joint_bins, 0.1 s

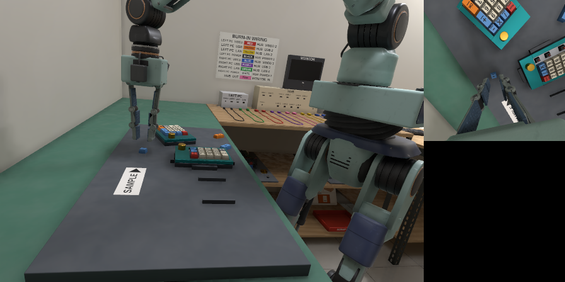R joints -6 64 -48 81 53 58 72, 568 -227 78, 1 0 -100, -81 59 0, 27. Torso joints 416. Camera 748 374 253, -52 -80 -29, -85 52 10

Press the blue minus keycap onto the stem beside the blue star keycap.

129 129 129 128 129 127 127 49 128
